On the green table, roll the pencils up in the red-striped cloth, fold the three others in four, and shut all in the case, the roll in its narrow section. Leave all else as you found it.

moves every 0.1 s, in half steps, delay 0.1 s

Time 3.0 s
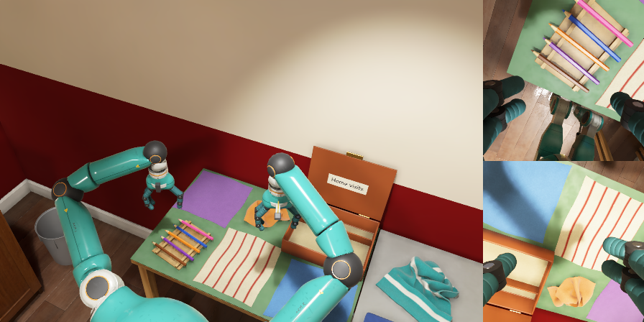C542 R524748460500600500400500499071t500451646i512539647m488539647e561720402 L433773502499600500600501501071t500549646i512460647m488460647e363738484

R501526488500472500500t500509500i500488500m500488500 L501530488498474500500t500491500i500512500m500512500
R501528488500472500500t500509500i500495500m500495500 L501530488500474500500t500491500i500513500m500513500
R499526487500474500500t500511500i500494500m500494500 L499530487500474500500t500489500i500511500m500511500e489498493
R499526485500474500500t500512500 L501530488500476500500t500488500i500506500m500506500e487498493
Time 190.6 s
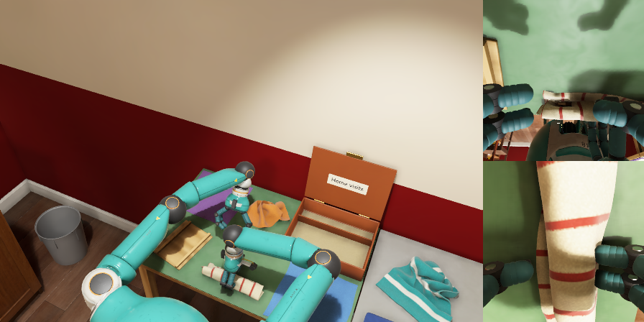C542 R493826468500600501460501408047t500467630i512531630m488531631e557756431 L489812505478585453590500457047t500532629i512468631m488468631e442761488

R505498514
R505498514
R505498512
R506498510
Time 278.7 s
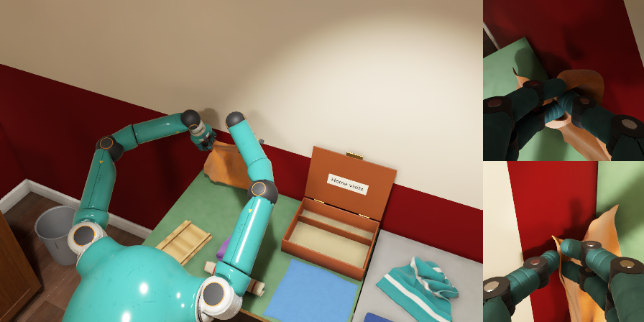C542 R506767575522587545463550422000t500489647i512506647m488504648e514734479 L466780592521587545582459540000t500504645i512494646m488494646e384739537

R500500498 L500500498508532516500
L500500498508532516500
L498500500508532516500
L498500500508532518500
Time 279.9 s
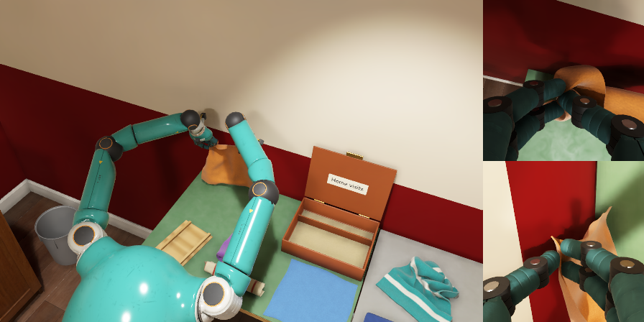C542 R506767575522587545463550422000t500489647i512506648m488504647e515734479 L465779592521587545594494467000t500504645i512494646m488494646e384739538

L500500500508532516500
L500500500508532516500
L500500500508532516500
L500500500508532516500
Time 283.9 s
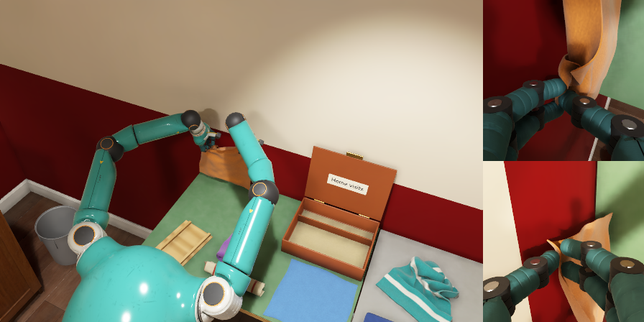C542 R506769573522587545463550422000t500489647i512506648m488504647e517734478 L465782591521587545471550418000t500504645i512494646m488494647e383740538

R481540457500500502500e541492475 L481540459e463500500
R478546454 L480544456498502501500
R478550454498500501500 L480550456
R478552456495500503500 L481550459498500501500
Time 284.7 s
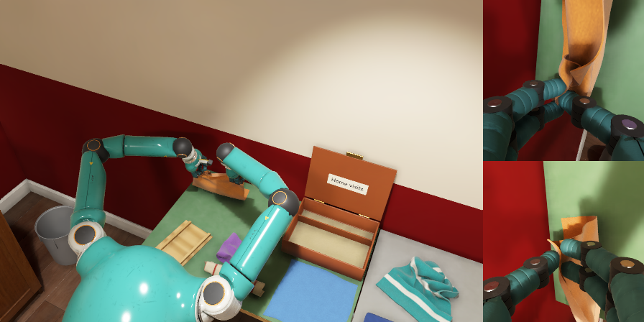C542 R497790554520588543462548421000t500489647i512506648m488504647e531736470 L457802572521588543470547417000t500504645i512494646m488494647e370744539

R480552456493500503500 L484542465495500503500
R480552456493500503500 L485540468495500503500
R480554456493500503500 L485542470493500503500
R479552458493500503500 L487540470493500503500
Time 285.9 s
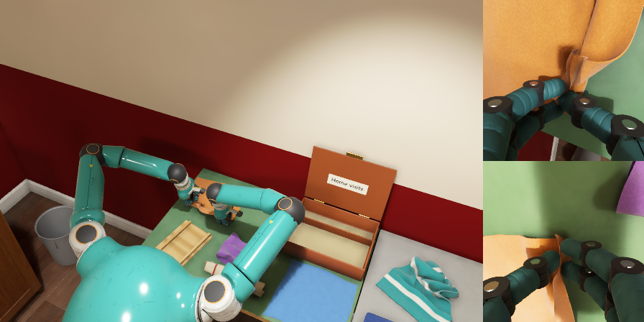C542 R485821530515594531460534415000t500489647i512506648m488504647e535745471 L448823555515594531468535412000t500504645i512494646m488494647e367749540

hold
R500500500 L500500500
hold
L500500500500502500500
R498498500 L497498497500508500500
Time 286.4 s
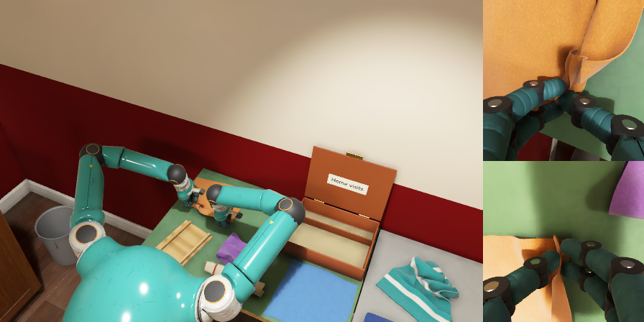C542 R485822530514594531460534415000t500489647i512506648m488504647e535745471 L448824555515594531468534412000t500504645i512494646m488494647e367749540

R495494497498502501500 L493496496500514498500
R491492494496500501500 L489492495501520494500
R491490494496500501500 L487492493503524495500
R492490492495500503500 L485492492503528495500
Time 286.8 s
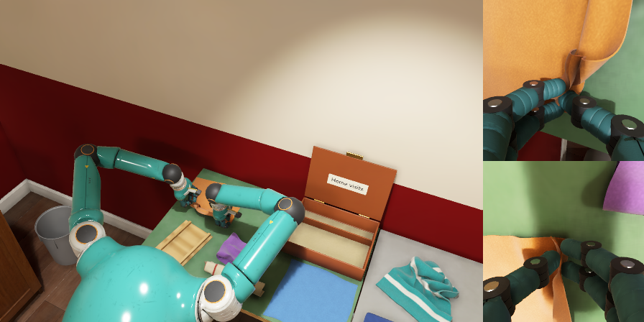C542 R484820529514595528459531414000t500489647i512506648m488504647e534744471 L446822553522593530457537418000t500504645i512494646m488494647e360750539

R492492490493500503500 L485494492504530493500
R490494489493500503500 L483496492504530493500
R488494491493500503500 L481498492506530493500
R490496491493500503500 L483500494506530493500
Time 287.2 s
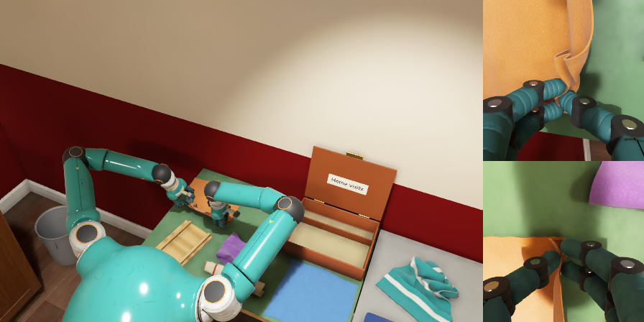C542 R481819526511596524459526413000t500489647i512506648m488504648e534744471 L443821551533591526441542431000t500504645i512494646m488493647e350751536

R490500489495500503500 L483500494505530495500
R490502489495500503500 L483502492505528495500
R492502490495500503500 L485504494505524495500
R496502493496500501500 L488504497503518497500e476498488
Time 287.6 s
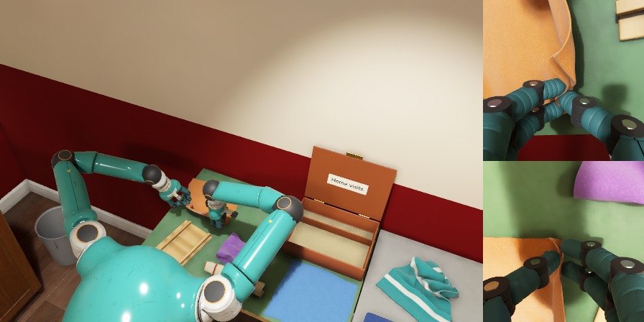C542 R479819524509597520458522412000t500489647i512506648m488504648e534744472 L440821550542588522430547446000t500504645i512494646m488494647e342752533

R497500495496500501500 L492502498501512496500e486494490
L496500499500506498500e493496494
Le494502499
R502500500
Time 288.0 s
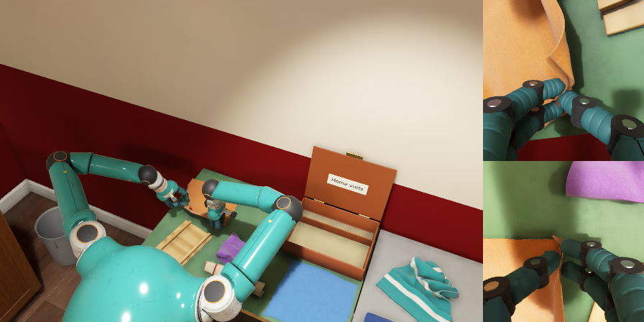C542 R478819524509598518458520411000t500489647i512506648m488504648e533744472 L439822549545587520428549450000t500504645i512493646m488494647e340751532

hold
hold
L494500499
L490496498t500489494i500508496m500510495
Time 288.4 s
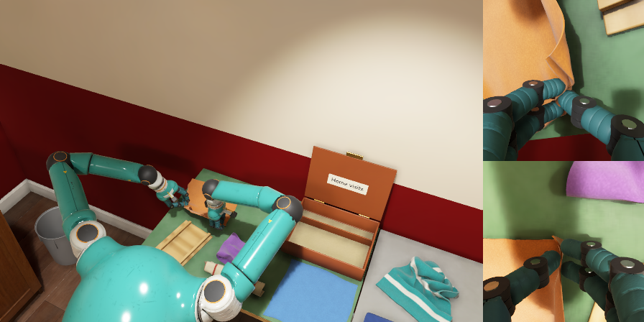C542 R479819524509598518458520411000t500489647i512506648m488504648e533744472 L439822549545587520428549450000t500504645i512493646m488494647e340751532

L486496497t500503498i500497499m500498498
L482496496t500517501i500487501m500486500
L481496495t500520501i500485500m500484500
L481496495t500519502i500486501m500485501
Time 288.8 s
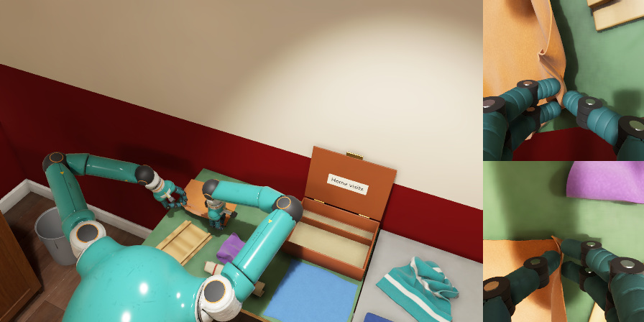C542 R479819524509598518458520412000t500489647i512506648m488504648e533744472 L435821548545587520428549450015t500516645i512483646m488484646e336751529

L482496496t500508500i500493500m500492500
L482494496i500498500m500497500
L481494495
L480494497
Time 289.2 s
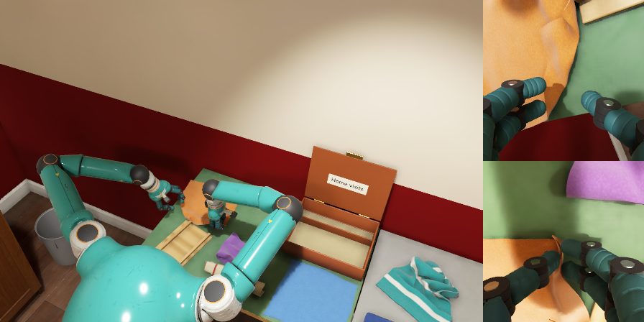C542 R479819524509598518458520412000t500489647i512506648m488504648e533744472 L431820547545587520428549450030t500524645i512477647m488477646e332751526

L482492498
L484490498500500502500
L488486497497496505500
L492482500494492507500
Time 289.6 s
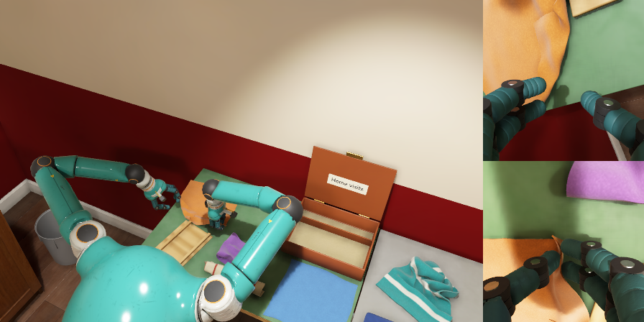C542 R479819524509598518458520412000t500489647i512506648m488504648e533744472 L428817547543588520428547449030t500524645i512477647m488477646e330750524

L496480501494492509500
L496480499491492510500
L498480500492492508500
L498480501494492509500
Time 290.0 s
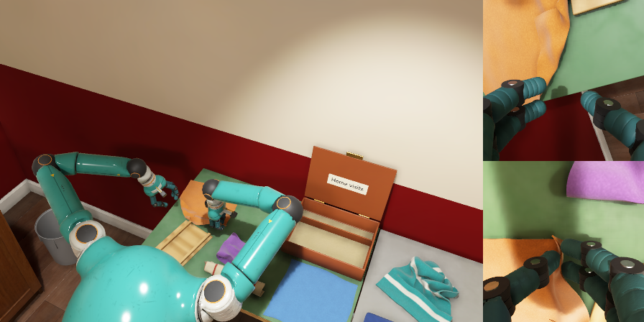C542 R479819524509598518458520412000t500489647i512506648m488504648e533744472 L426813547536592517429539442030t500524645i512477647m488477646e332748525

L496484499494494509500
L498484500494494507500
L498488500495496505500
L498492500497496503500
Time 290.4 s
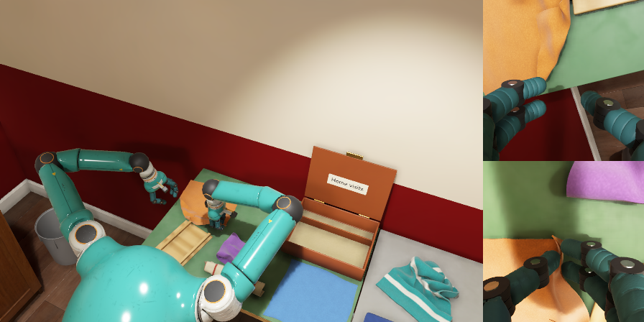C542 R479819524509598518458520412000t500489647i512506648m488504648e533744472 L426810547531594515429533437030t500524645i512477647m488477646e334747526

hold
hold
hold
R500498498t500518491i500486493m500487493 L503496503
R499496496t500506496i500499497m500499497 L505494505
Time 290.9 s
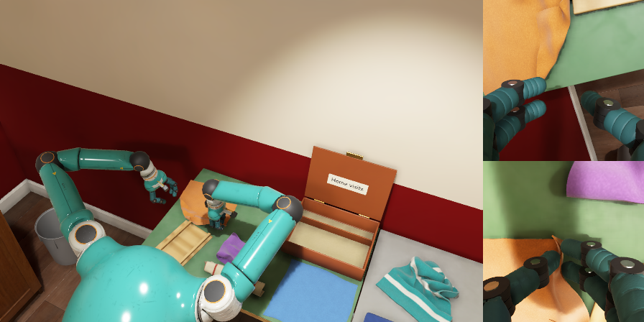C542 R479819523509598518458520412000t500489647i512506648m488504647e533744472 L426809547530594515430532436030t500524645i512477647m488477646e334747527

R497492493t500492499i500512499m500514499 L506492508498498501500
R496490491t500487499i500516499m500518499 L508490508495496503500e519486507
R494490490t500485500i500517500m500519500 L512490509494492507500e526488512
R496488491t500491500i500510500m500510500 L512490509492488506500e529494515
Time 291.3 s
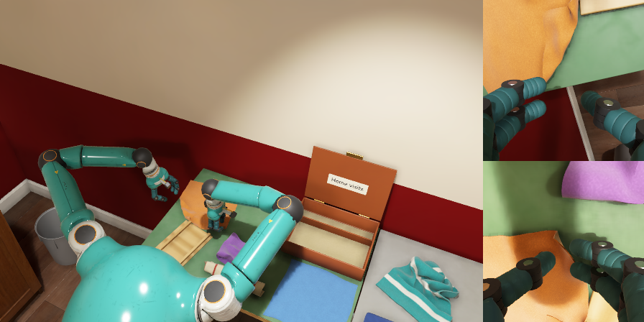C542 R478817522509598519458521412023t500479645i512519646m488519646e534743471 L427807549527595513431528433030t500524645i512477647m488477646e338745528

R497486495498500501500t500497500i500504500 L512492511490488508500e529494515
R499484498495498503500 L514492511492488508500e534488514
R500484498491496502500 L514492511494486509500e536492515
R500482500491496502500 L514492511494486509500e534494514
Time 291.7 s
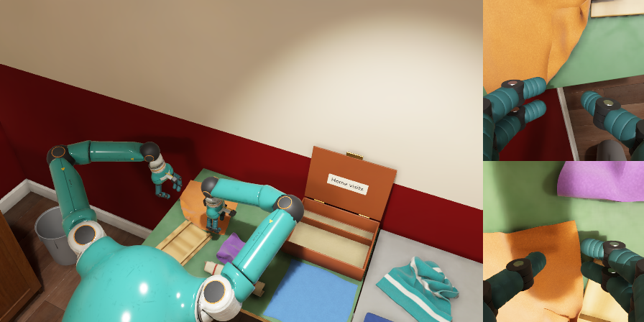C542 R478813521507599515459517410030t500476645i512523646m488523646e534741470 L430805551519598510437520425030t500524645i512477647m488477646e345743532

R498484500493498504500 L512494509492488508500e532492512
R500486500493498503500 L512492509494488507500e529492509
R500490500494498501500 L509494506495490505500
R499490504 L507498506497494505500
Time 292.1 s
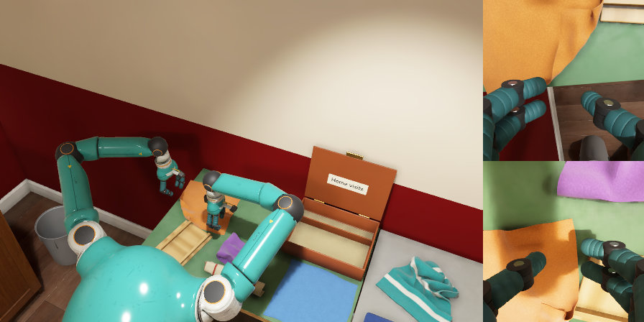C542 R477810521505599510460511409030t500476645i512523646m488523646e533741470 L433804553514599506443513419030t500524645i512477647m488477646e351742534

R500490516498498501500 L506498508497494503500
R500488533495498503500e485496511 L510496509497490503500
R500482551495498503500 L515494514497486505500
R500474568495496503500 L520492519496484507500
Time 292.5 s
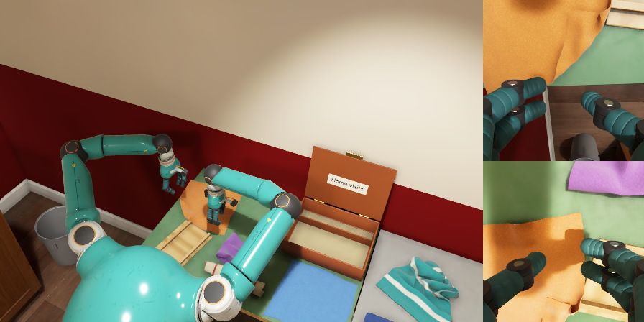C542 R477807527503600507462508408030t500476645i512523646m488523646e530741473 L435803555510599505448509415030t500524645i512477647m488477646e356741535

R501474574493494503500 L522492522494482509500
R500472576493494503500 L522490522494480509500
R500474570496496501500 L522492520496482507500
R499476564496496501500 L519492517497484505500
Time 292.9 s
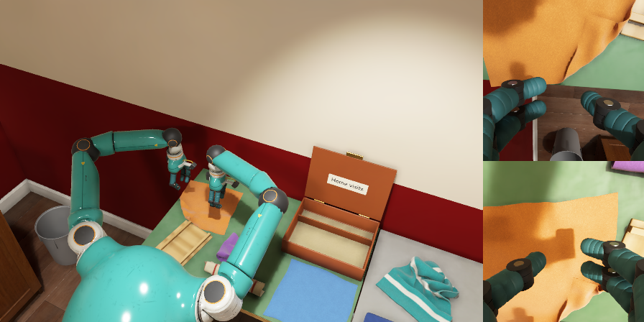C542 R477801543501600502465502406030t500476645i512523646m488523646e520744481 L439801560503600502460503408030t500524645i512477647m488477646e365741537

R501482548 L513494513497488505500
R500488533498498501500e466500515 L510496511499492504500
R500494516500500500500 L505498503500496502500
L502498500500498500500
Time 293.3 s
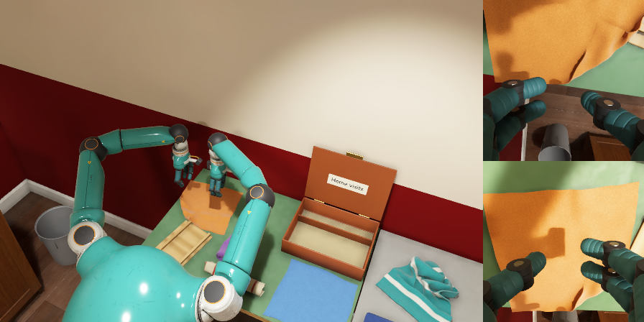C542 R477798550500600499467499406030t500476645i512523646m488523646e512744485 L441800562500600500466500406030t500524645i512477647m488477646e370740538

R500500500
hold
R500502500 L500502500
R502514499 L504514499
R506530499 L509530498
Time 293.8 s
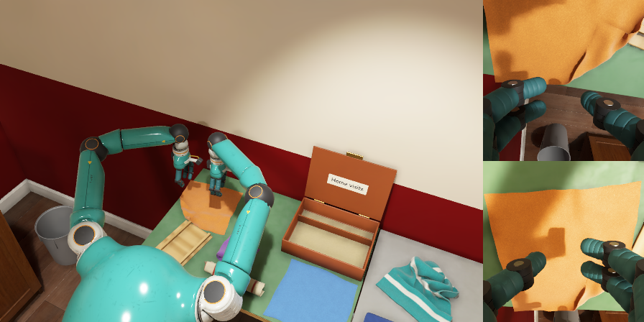C542 R477799550500600500467500406030t500476645i512523646m488523646e513745485 L442800562500600500467500406030t500524645i512477647m488477646e370741538

R511546498500498500500 L513548497
R512558495 L516560493500498500500
R514564495 L518564492e517520508
R514566495 L518564494e521518507
